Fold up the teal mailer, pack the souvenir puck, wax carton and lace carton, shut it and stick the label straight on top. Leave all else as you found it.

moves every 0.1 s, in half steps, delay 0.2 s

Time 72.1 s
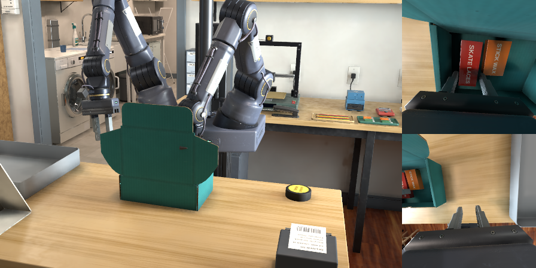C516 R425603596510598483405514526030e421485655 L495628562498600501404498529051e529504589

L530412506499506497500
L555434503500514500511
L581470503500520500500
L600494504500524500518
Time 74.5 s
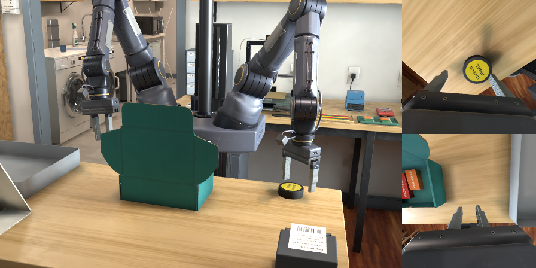C516 R425603596510598483405514526030e421484655 L577626563500600500448500585100e582498601

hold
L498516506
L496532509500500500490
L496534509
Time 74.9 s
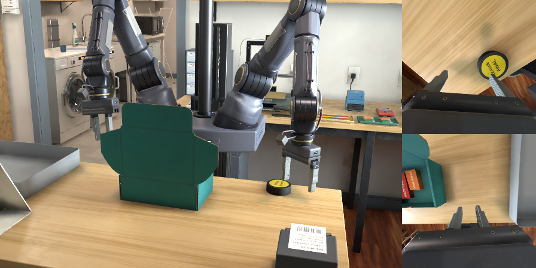C516 R426603596510598483405514526030e421484655 L577626563500600500448500585100e582498601

L498528506500500500485
L499530504
L501530503497500497460
L507528494493498495460
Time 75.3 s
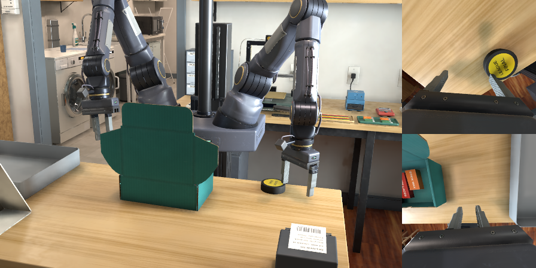C516 R425603596510598483405514526030e421484655 L576630565498600502448497585095e582501598

L511528483490498494460
L517528474487498490460
L518530466483496489460
L508534464482496491468
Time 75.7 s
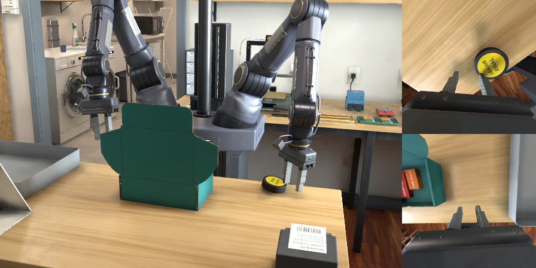C516 R425603597510598483405514526030e421484655 L574629569496600508449491586041e584502598

L499514491491498494500
hold
L501490503
L501468503
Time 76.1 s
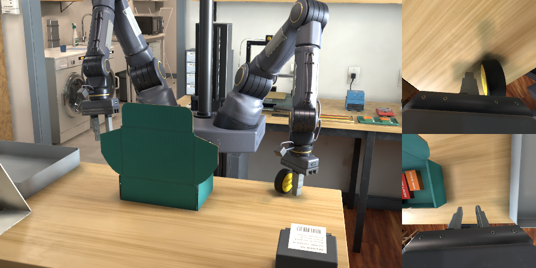C516 R426603595510598483405514526030e421485655 L576634564499600501448498585000e582503595

L499442502
L499430502
L499436502
L501462503
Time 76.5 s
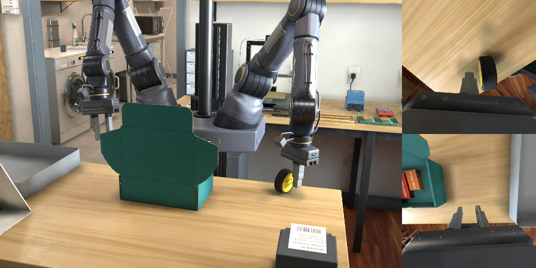C516 R426603596510598483405514526030e421484655 L576628564500600500448500585000e581499600

L499488502
hold
hold
hold
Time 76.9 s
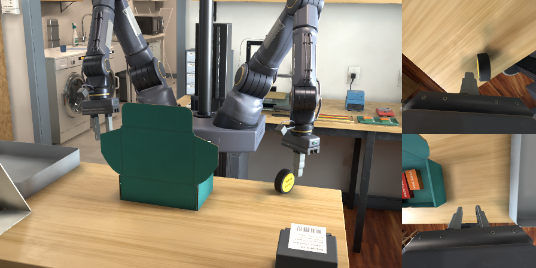C516 R425603596510598483405514526030e421484655 L576619565500600500448500585000e581494606

hold
hold
L502500501
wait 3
L499498502500500500540
L499498502500500500540
L499498502500500500540
L499500502500500500540
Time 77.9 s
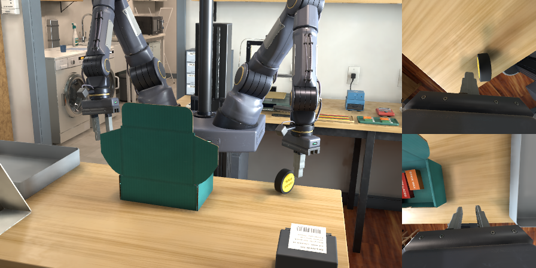C516 R426603596510598483405514526030e421484655 L576619564500600500448500585000e581494606

L501500503500500500540
L502498501500500500540
L499498502500500500540
L499498502500500500540
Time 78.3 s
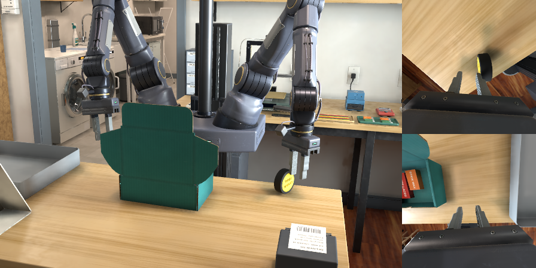C516 R425603596510598483405514526030e421484655 L576619564500600500448500585039e581494606

L499500502500500500532
hold
hold
hold
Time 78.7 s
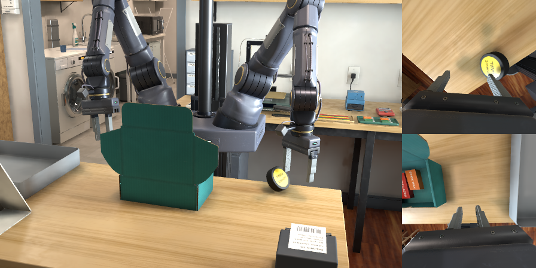C516 R425603596510598483405514526030e421484655 L576619564500600500448500585097e581494606

L501508503
L499526502
L499532502
L499520502
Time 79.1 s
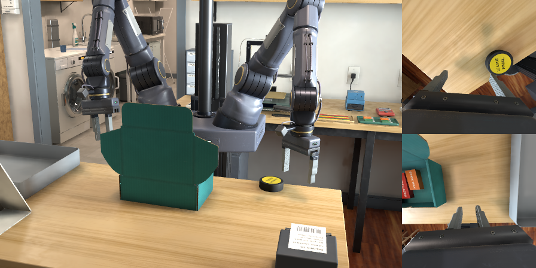C516 R425603596510598483405514526030e421484655 L576620564500600500448500585100e581495605

L499506502
hold
L499500502
hold
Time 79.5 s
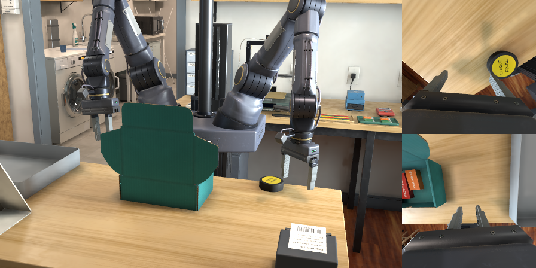C516 R426603596510598483405514526030e421484655 L576625564500600500448500585100e581497602

hold
L482498519500504500500
L460500540500510500500
L443500557498516499500
L433500564500518500500
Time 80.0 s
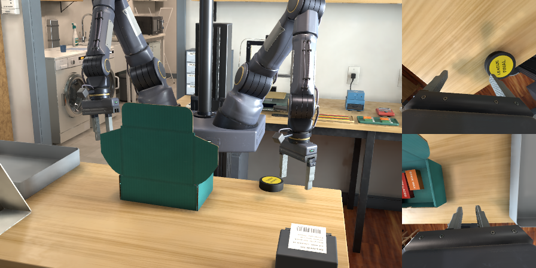C516 R426603596510598483405514526030e421484655 L574625567500600500449499586100e581497602

L440500558500516500500
L454500544500512500500
L474502526
L492504510
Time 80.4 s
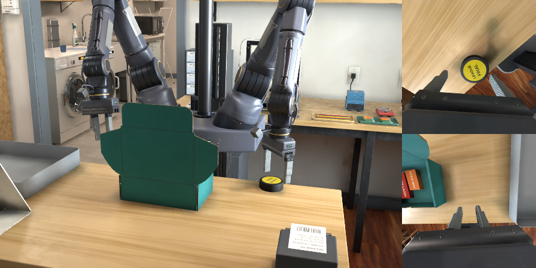C516 R425603596510598483405514526030e421484655 L561625578500600500460500591100e574493603

L499504502
hold
hold
hold
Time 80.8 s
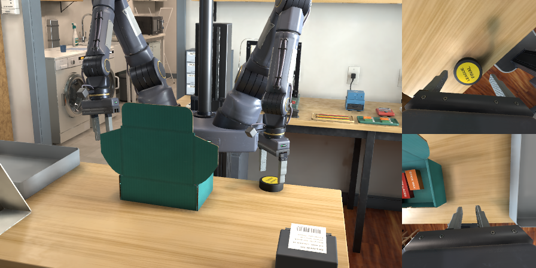C516 R425603596510598483405514526030e421484655 L559626580500600500461500592100e571493602

L502516501
L502532501500500500490
L501534503
L499526502500500500484
L501516503
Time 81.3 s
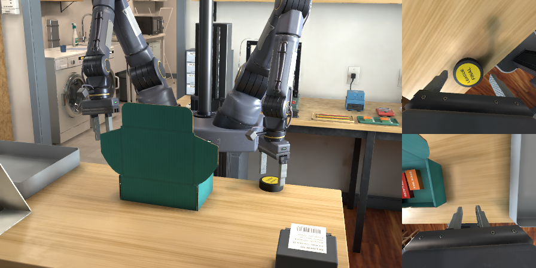C516 R425603596510598483405514526030e421484655 L559629580500600500461500592100e570495598

L499508502
hold
hold
hold
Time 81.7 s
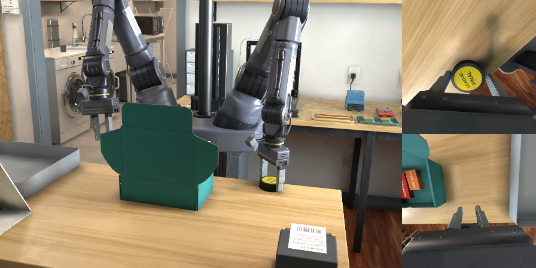C516 R425603596510598483405514526030e421484655 L559634580500600500461500592084e568498594

L502500501500500500460
L502500501500500500460
L501500503500500500490
L499498502500500500490
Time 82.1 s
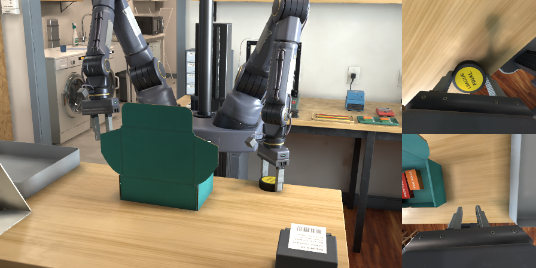C516 R425603596510598483405514526030e421484655 L559634580500600500461500592074e568498594

L499484502500500500490
L499456502500500500490
L501436503500500500490
L501428503
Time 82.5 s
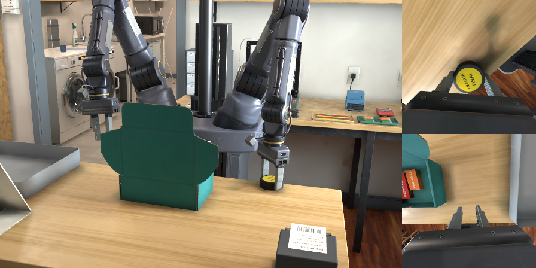C516 R425603596510598483405514526030e421484655 L559632580500600500461500592069e569497595

L499448502500500500460
L499476502500500500460
L501494503500500500460
hold
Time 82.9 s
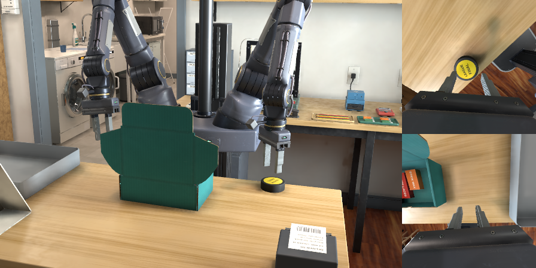C516 R425603596510598483405514526030e421484655 L559619580500600500461500592058e574490609

L499500502500500500460
L499500502500500500460
hold
L501498503500500500540
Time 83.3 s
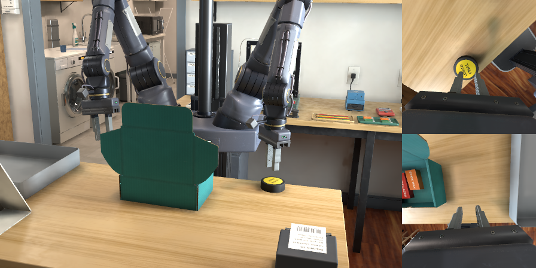C516 R425603596510598483405514526030e421484655 L559619580500600500461500592027e574489610

L501498503500500500540
L501498503500500500540
L500498500500500500540
L500500500500500500540
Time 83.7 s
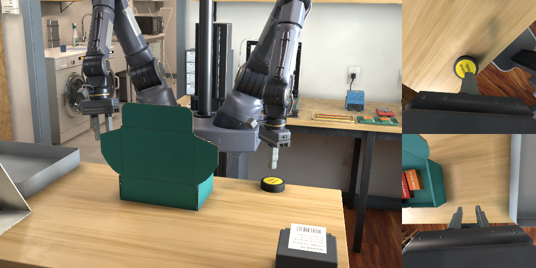C516 R425603596510598483405514526030e421484655 L559619580500600500461500592000e574489610

L499500502500500500540
L501498503500500500540
L501498503500500500540
L499500502498500499540
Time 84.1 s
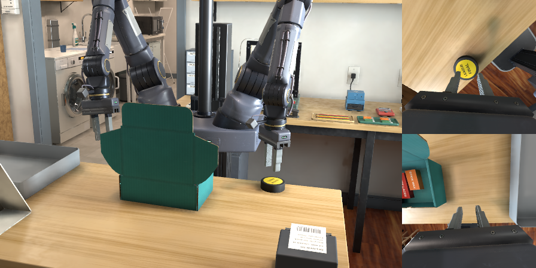C516 R425603596510598483405514526030e421484655 L559619580500600500461500592047e574489609

L499500502498500499531
hold
hold
L500500500
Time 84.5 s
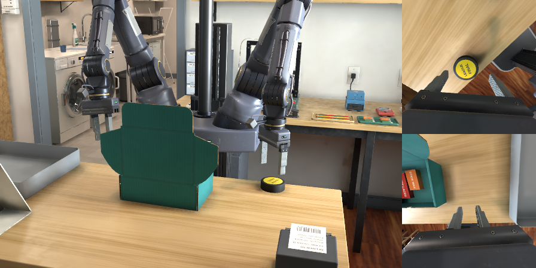C516 R425603596510598483405514526030e421484655 L559619580501600500461500592100e574489610

L500516500
L500532500
L499528502
L499516502
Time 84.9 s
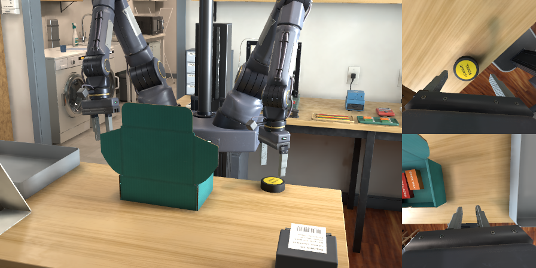C516 R425603596510598483405514526030e421484655 L559622580501600500461500592100e573490608

L501504503499500502500
hold
hold
hold
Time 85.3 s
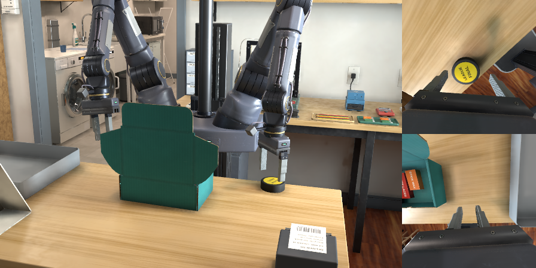C516 R425603596510598483405514526030e421484655 L559625580500600500461500592100e572492603

L503510497
L507522494
L506526496
L502524501500500500490
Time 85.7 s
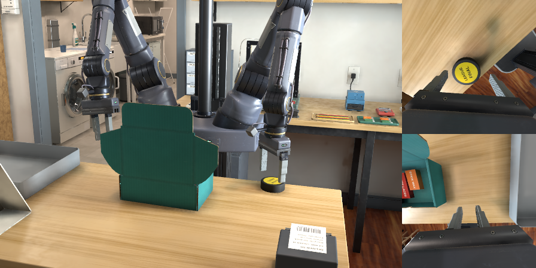C516 R425603596510598483405514526030e421484655 L560626580500600500461500592100e572493603

L500524500
L500524500500500500485
L499516502
L499508502
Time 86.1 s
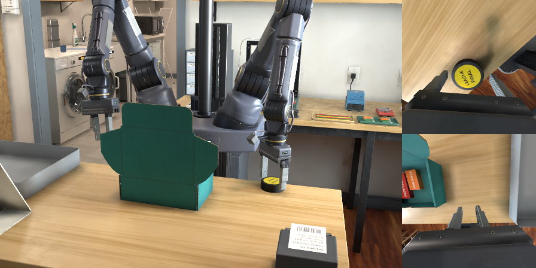C516 R425603596510598483405514526030e421484655 L560631579500600500461500592100e571497597

hold
hold
L501498503500500500460
L501498503500500500460
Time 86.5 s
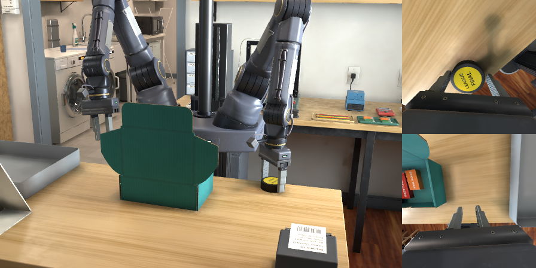C516 R425603596510598483405514526030e421484655 L560634579500600500461500592085e570499594

L501498503500500500460
L499498502500500500490
L499494502500500500490
L499472502500500500490
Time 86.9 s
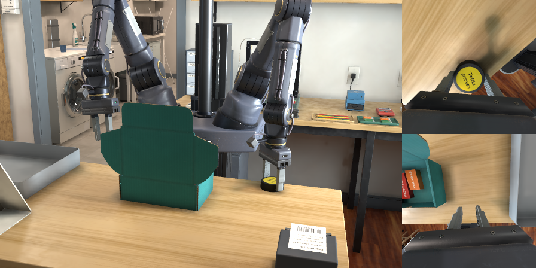C516 R425603596510598483405514526030e421484655 L560633579500600500461500592067e570499594

L501446503500500500490
L501432503
L499434502
L499458502
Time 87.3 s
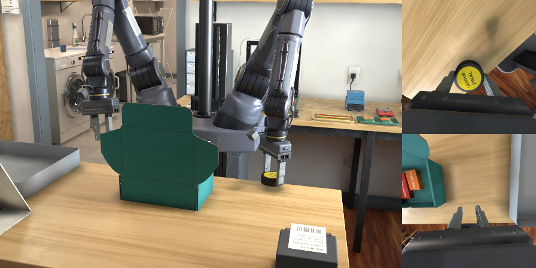C516 R425603596510598483405514526030e421484655 L560628579500600500461500592067e572495600

hold
hold
hold
L481476499500504500505
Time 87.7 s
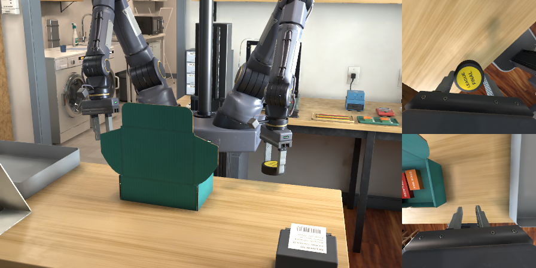C516 R425603596510598483405514526030e421484655 L560619579500600500461500592067e575490610

L458454496500510500500
L431446494498514499500
L412454493500518500500
L398470491500522500500
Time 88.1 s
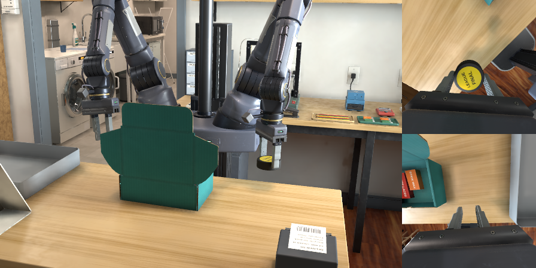C516 R426603596510598483405514526030e421484655 L556615579500600500464500593067e574488613

L391484493500522500500
L393494493500522500505
L389494492499522502500
L391496493499522502500
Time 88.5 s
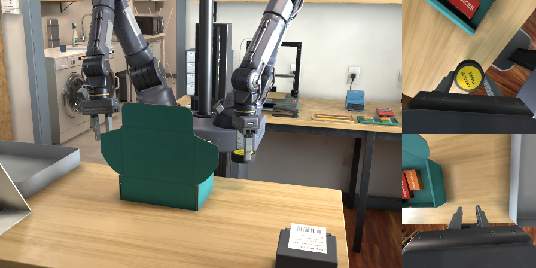C516 R425603596510598483405514526030e421484655 L533608577501600500480500598068e568487611

L391496493499522502500
L391496493500522500500
L392494491500522500500
L393494491499524502500
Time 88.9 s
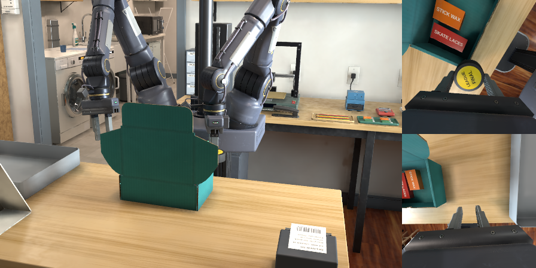C516 R425603596510598483405514526030e421484655 L510607575500600500496500600068e556490603

L393494493499524502500
L391496493499522502500
L392496491500522500500
L393502491500522500500
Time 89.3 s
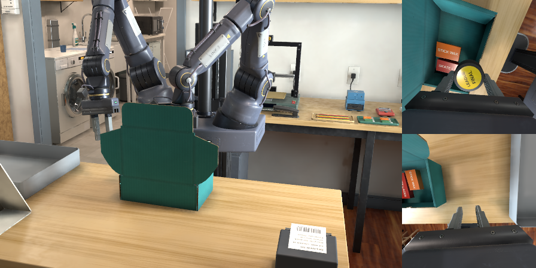C516 R425603596510598483405514526030e421484655 L487607573500600500513500599068e542495596

L406514492499520502500
L438546492499512502500
L474576494
L498588495
